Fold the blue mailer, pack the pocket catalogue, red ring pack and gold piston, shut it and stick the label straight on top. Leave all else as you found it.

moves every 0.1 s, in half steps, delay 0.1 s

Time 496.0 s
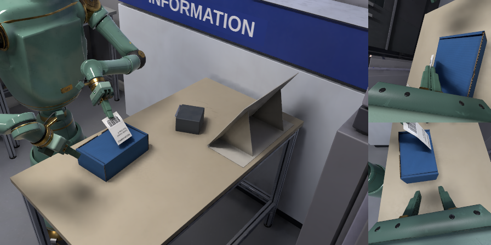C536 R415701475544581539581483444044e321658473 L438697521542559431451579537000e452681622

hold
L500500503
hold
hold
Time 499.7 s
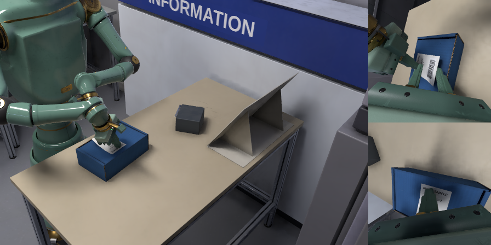C536 R447720512528592526479532408000e360664485 L429714522536567435443571542034e445686620

L470494522
L482486529
L505472539
L531458552
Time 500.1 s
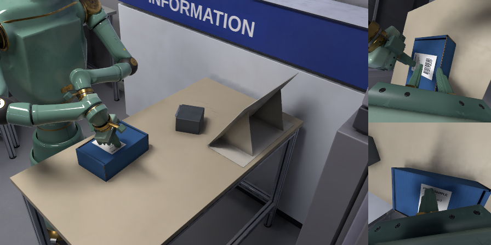C536 R447720512528592526479532408000e360664485 L423712527536567435443571542034e442689622

L555444562e546478557
L568436568e556464566
L571434571e555458571
L556448555
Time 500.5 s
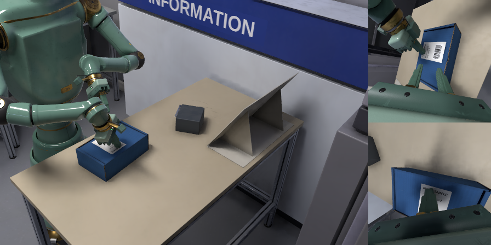C536 R447720512528592526479532408000e360664485 L433701541536567435443571542034e451685634

L528476525
L509494505
hold
hold
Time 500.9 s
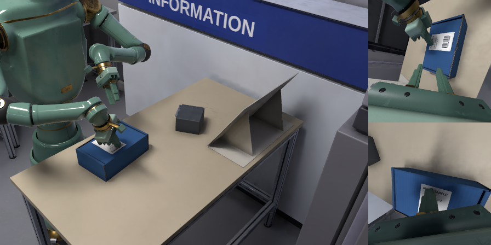C536 R447720512528592526479532408000e360664484 L440694548536567435443571542034e456681641

hold
hold
L504502498
hold
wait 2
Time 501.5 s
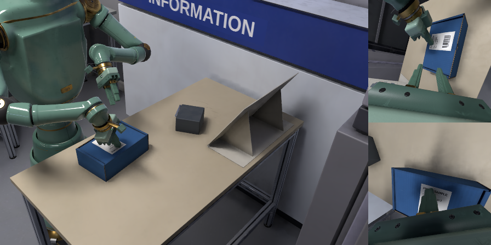C536 R447720512528593526479532408000e360664484 L441694548536567435443571542034e456680641

R500492500
R497478500499502499500
R492480503490512499500
R482492505480522498500
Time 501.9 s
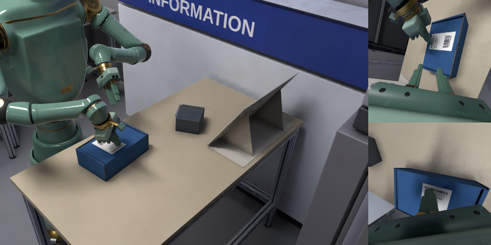C536 R447717512528593524477531408000e360663484 L441694547536567435443571542034e457681641

R481500507476526497500
R481500507476526497500
R481500507476528500500
R479500505476528500500
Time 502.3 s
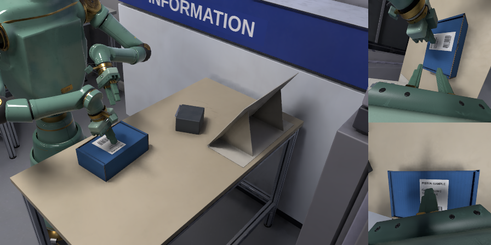C536 R442717513532595501459515410000e358662482 L441694548536567435443571542034e456680641

R479500505474528499500
R481502507477526498500
R488508505487516499500
R494518500
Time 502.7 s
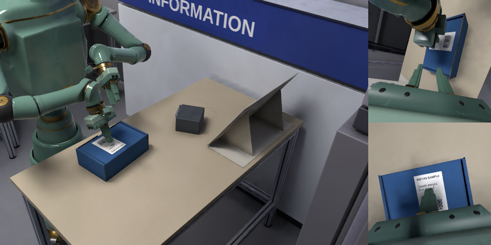C536 R438718514531593479442501418000e362662484 L441694548536567435443571542034e456680641

R497522500499500501500
R499518501
R500512503
R500510503 L500500500
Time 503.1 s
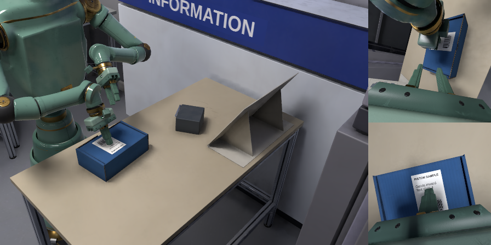C536 R438720514531592477442500419000e362663485 L440694548536567435443571542034e456680641

R499498501
R495484506
R470480522
R445488537
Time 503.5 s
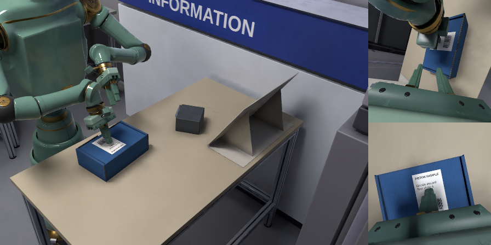C536 R437718515530593478442500419000e362663485 L441694548536567435443571542034e456681641

R459504528
R485518511
R497522503
R500518500
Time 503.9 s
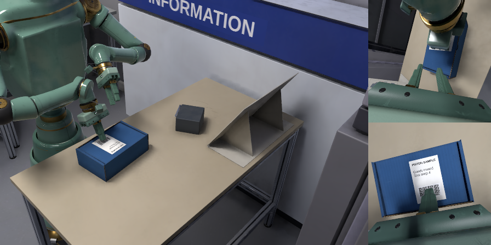C536 R430721520530593478442500419000e359665484 L441694548536567435443571542034e456681641

R500510500
R499508501500500500520
R499496501
R499482499501500501535
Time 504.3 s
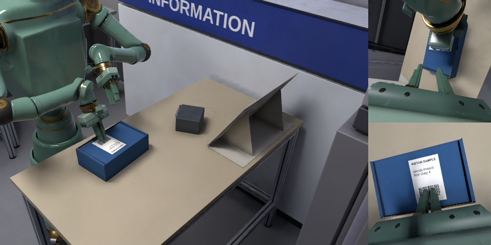C536 R430720520531593478442500419020e359665484 L441694548536567435443571542034e456681641

R500478500504500498500
R499488501505500497500
R500504500
R499516499501500499500
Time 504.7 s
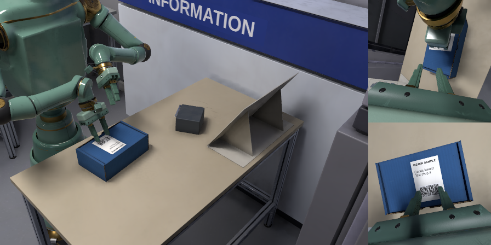C536 R430718520532593480442503419041e359663483 L441694548536567435443571542034e456681641

R500520500
R500518500
R499512501496500502500
R499512501493500505500
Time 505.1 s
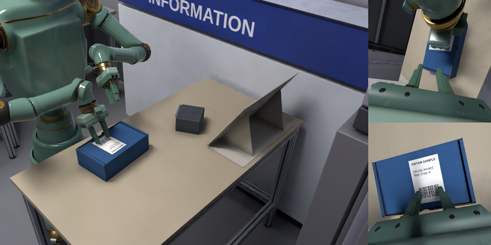C536 R430720520532592479442502419041e358665484 L440694548536567435443571542034e456680641

R499510501493500507500
R499508501
R500496500497500503500
R504482496
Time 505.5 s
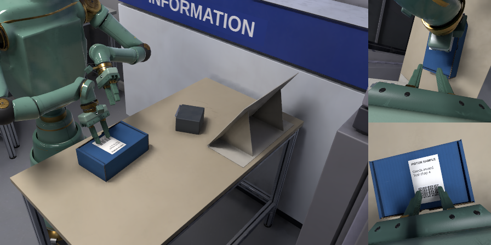C536 R430720520529593476442497419041e361665485 L441694548536567435443571542034e456681641

R530480478
R550488465
R538504475
R514514491
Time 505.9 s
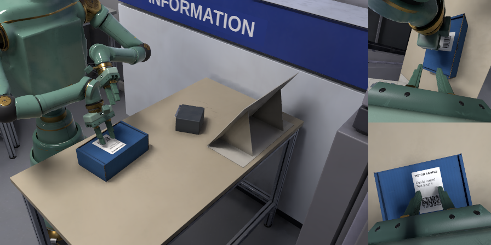C536 R438718515529593475442496419041e364663485 L441694548536567435443571542034e456681641

R501518499500500500500
R499518501
R499514501505500497500
R499514501508500497500
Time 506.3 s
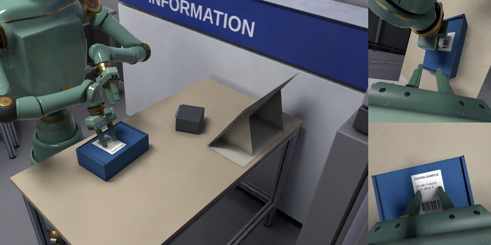C536 R438720514530592477442499419041e362664486 L440694548536567435443571542034e456680641

R499514501508500497500
R499510501505500497500
R499498501
R505486497
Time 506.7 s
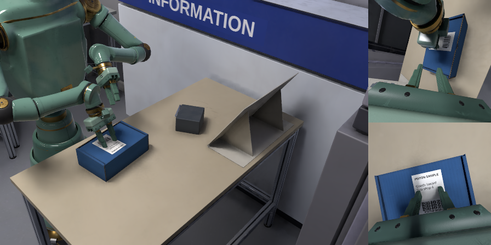C536 R438720514532592480442502419042e361664485 L440694548536567435443571542034e456681641

R530482478
R550488465
R538504475
R514514491
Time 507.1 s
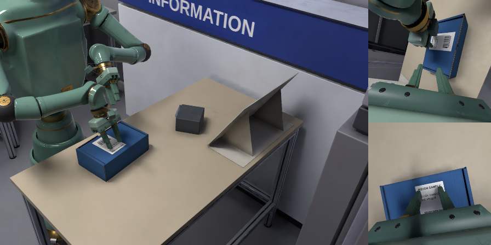C536 R445718509532593480442503419041e363663485 L441694548536567435443571542034e456681641

R500518500
R497516503
R499516501497500503500
R499516501495500506500
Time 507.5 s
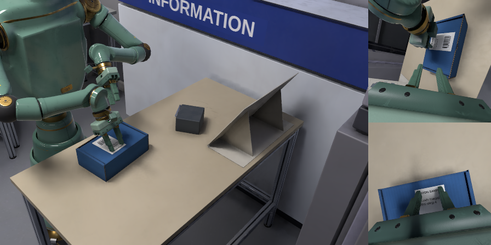C536 R446720509532592479442501419042e364664487 L440694548536567435443571542034e456680641

R499516501495500506500
R499514501496500504500
R499500501
R500488500499500504500
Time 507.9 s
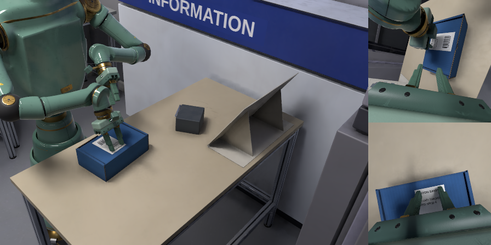C536 R446720509530592476442498419041e366663487 L440694548536567435443571542034e456681641

R500486500
hold
hold
hold
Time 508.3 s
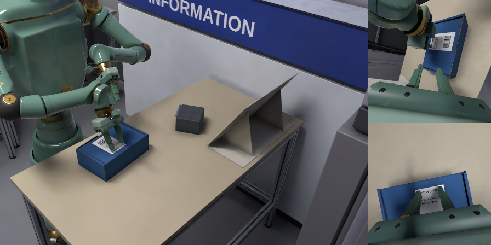C536 R446718509528593476442497419041e367662487 L441694548536567435443571542034e456681641

R490460491500500500503e493472481
R475424477500500500508
R451428453
R430450432500500500505
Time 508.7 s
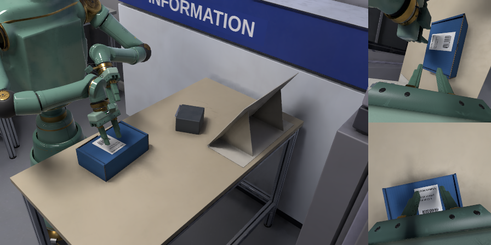C536 R440707504529593476442497419049e362655481 L441694548536567435443571542034e456681641

R419458422
R425462428
R452476455
hold
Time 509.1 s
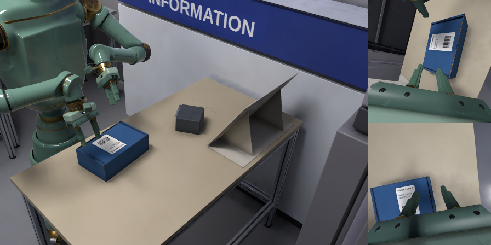C536 R426699490529592476442497419054e346651473 L440694547536567435443571542034e456681641

hold
hold
R497498500
hold
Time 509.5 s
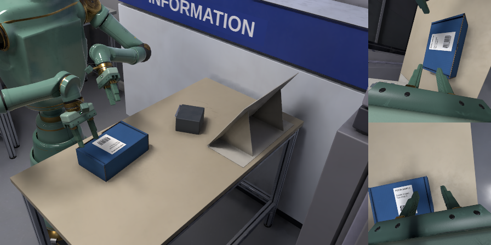C536 R426699490529593476442497419054e344650472 L441694548536567435443571542034e456681641

hold
R500500500
hold
hold
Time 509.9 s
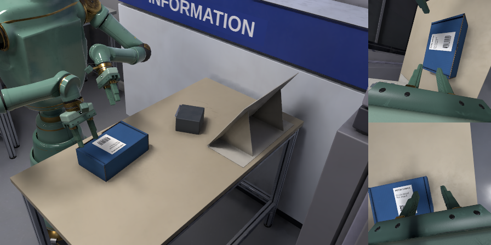C536 R426699490529593476442497419054e344650472 L441694548536567435443571542034e456681641

hold
hold
hold
hold
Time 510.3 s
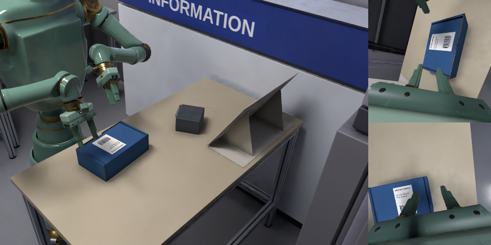C536 R426699490529593476442497419054e344650472 L441694548536567435443571542034e456681641

done
